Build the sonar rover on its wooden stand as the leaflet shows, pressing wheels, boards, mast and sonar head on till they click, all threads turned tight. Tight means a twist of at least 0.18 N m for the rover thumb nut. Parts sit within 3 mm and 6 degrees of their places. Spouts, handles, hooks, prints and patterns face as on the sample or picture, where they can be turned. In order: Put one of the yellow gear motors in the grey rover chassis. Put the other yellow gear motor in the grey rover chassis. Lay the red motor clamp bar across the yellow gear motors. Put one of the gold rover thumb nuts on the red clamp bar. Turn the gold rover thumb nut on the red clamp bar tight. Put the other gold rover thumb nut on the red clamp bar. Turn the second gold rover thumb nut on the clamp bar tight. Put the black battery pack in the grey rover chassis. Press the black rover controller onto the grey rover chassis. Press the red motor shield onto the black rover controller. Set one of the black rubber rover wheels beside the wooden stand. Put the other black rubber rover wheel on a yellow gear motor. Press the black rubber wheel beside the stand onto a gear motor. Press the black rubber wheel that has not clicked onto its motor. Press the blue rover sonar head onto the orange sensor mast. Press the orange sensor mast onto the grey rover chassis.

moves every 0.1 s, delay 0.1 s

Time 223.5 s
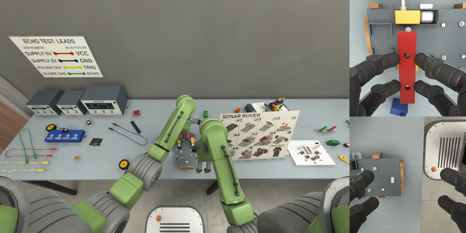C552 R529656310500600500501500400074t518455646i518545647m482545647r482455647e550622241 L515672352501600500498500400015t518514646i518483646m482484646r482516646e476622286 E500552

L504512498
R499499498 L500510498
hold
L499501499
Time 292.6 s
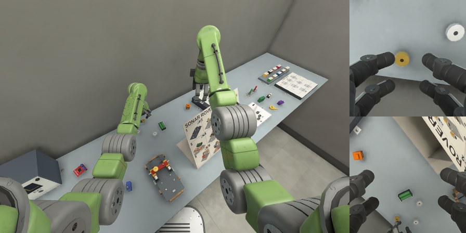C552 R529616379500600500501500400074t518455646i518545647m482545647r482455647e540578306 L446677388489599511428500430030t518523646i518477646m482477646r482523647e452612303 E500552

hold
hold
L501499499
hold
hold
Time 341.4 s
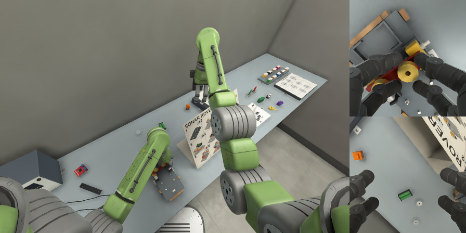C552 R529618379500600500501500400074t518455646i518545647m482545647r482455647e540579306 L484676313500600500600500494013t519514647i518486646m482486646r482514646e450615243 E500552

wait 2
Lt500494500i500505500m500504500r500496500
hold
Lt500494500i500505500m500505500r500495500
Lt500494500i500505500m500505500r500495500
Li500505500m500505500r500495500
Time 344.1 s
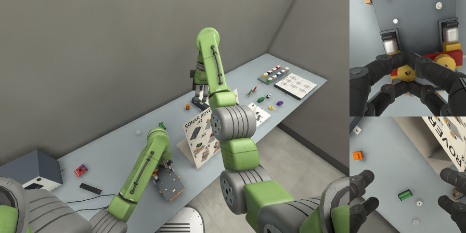C552 R529618379500600500501500400074t518455646i518545647m482545647r482455647e540579306 L484677312500600500402500480000t519503646i518493647m482495646r482506646e451627244 E500552

L500500499501560500500
L500500499501560500500
L500500499500559501500
L500500499500559501500
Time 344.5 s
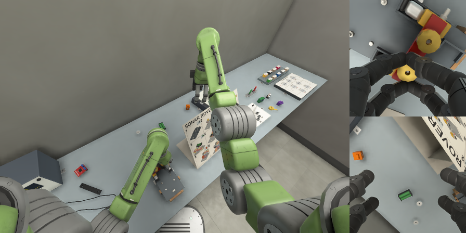C552 R529618379500600500501500400074t518455646i518545647m482545647r482455647e540579307 L484677312500600500420500560000t519503646i518493647m482495646r482506646e451630244 E500552

L500500499500559500500
L499500499500560500500
L499500499500560500500
L500500500500560500500
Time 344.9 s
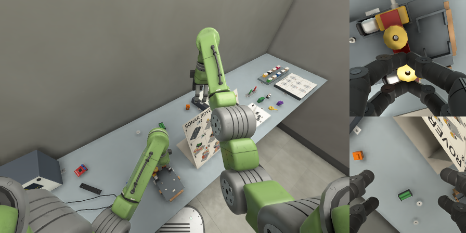C552 R529618379500600500501500400074t518455646i518545647m482545647r482455647e540579306 L484677312500600500492500600000t519503646i518493647m482495646r482506646e451634245 E500552

L500500499500559500500
L499500499500559500500
L499500499501560500500
L500500500501555500500
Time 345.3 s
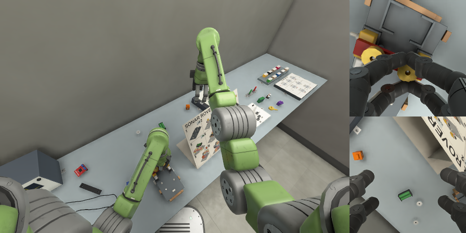C552 R529618379500600500501500400074t518455646i518545647m482545647r482455647e540579307 L484677312500600500569500573000t519503647i518493647m482496646r482506646e452637246 E500552

L500500499500545500500
L499499499500531500500
L499500500500515500500
L500500500t499489494i500518491m500515492r500483492
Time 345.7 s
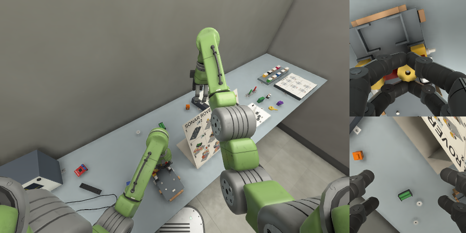C552 R529618379500600500501500400074t518455646i518545647m482545647r482455647e540579307 L484677312500600500596500527000t519503647i518493647m482496646r482506646e452638246 E500552

Lt499490495i500517492m500513494r500485493
Lt500489494i500519491m500515492r500483492
Lt500492495i500515493m500512494r500486493
Lt500503498i500503497m500499498r500499497
Lt500516500i500488499m500485500r500513500
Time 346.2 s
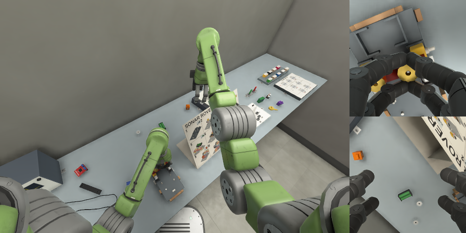C552 R529618379500600500501500400074t518455646i518545647m482545647r482455647e540579307 L484677313500600500597500523000t519504646i518493647m482495646r482506646e452639247 E500552

Lt500519501i500482500m500481501r500518501
Lm500483502r500517502
Lm500491501
Lm500493501
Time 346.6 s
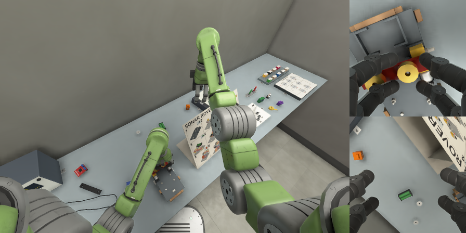C552 R529618379500600500501500400074t518455646i518545647m482545647r482455647e540579306 L484677313500600500597500524029t519523647i518478646m482481646r482522647e452639247 E500552

Lm500492501
Lm500492501
Lm500491502
L499498498m500490502
L499494499m500489502
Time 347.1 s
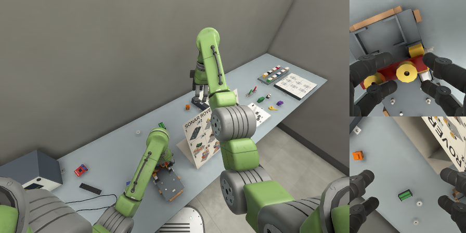C552 R529618379500600500501500400074t518455646i518545647m482545647r482455647e540579306 L484676312500600500597500524033t519524647i518475646m482479646r482525647e452638247 E500552

L499492499500492500500
L499494500500476500500m500492502
L499497501500460500500m500499500
L500498502500450500500m500504499
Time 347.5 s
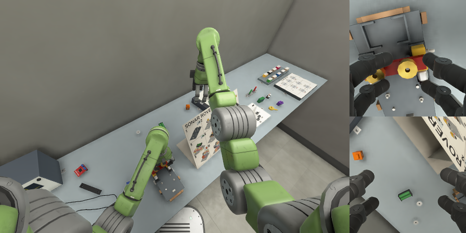C552 R530618379500600500501500400074t518455646i518545647m482545647r482455647e540579306 L484674313500600500585500552033t519524647i518475646m482469648r482525647e452636247 E500552

L500499502500445500500m500506499
L500499502500444500500
L500500502500443500500
L500500502500443500500
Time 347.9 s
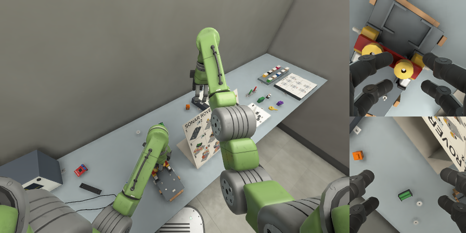C552 R529618379500600500501500400074t518455646i518545647m482545647r482455647e540579306 L484674314500600500523500597033t519524647i518475646m482475647r482525647e452631247 E500552

L499499502500443500500
L499499502501443500500
L500499502500444500500
L500500502500443500500
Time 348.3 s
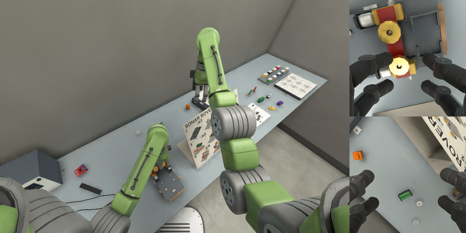C552 R529618379500600500501500400074t518455646i518545647m482545647r482455647e540579306 L484674315500600500445500584033t519524647i518475646m482475647r482525647e452627247 E500552

L500499502500443500500
L500500502500443500500
L500500502500448500500
L500502501500456500500
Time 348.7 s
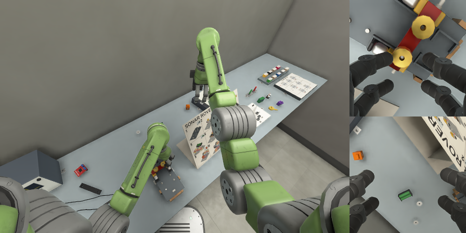C552 R529618379500600500501500400074t518455646i518545647m482545647r482455647e540579306 L484674317500600500402500520033t519524647i518475646m482475647r482525647e452623247 E500552

L500504500501470500500
L500507500501486500500
L500507499
L500504499
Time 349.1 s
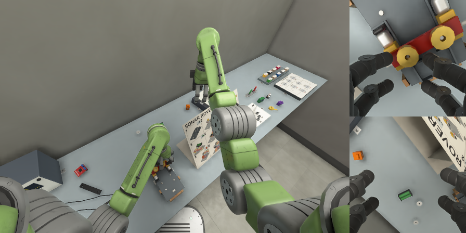C552 R529618379500600500501500400074t518455646i518545647m482545647r482455647e540579306 L484676317500600500400500493033t519524647i518475646m482475647r482525647e452622247 E500552

hold
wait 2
L500499498
hold
L501499498
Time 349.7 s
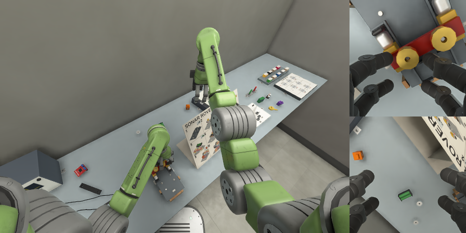C552 R529618379500600500501500400074t518455646i518545647m482545647r482455647e540579306 L484677317500600501400500494033t519524647i518475646m482475647r482525647e452623246 E500552

hold
L500500499
hold
Lt500496500i500502500m500503500r500496500
Lt500494500i500505500m500505500r500494500
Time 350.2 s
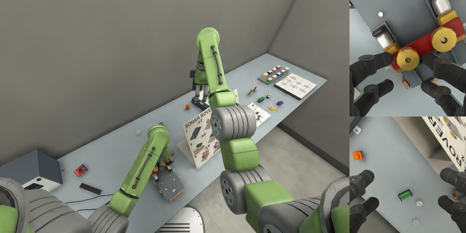C552 R529618379500600500501500400074t518455646i518545647m482545647r482455647e540579306 L484677317500600501400500494032t519523647i518476646m482476647r482524647e452623246 E500552

Lt500494500m500505500
Lt500494500i500505500m500505500r500494500
Lt500499499i500505500m500505500r500494500
Li500500501m500505500r500494500
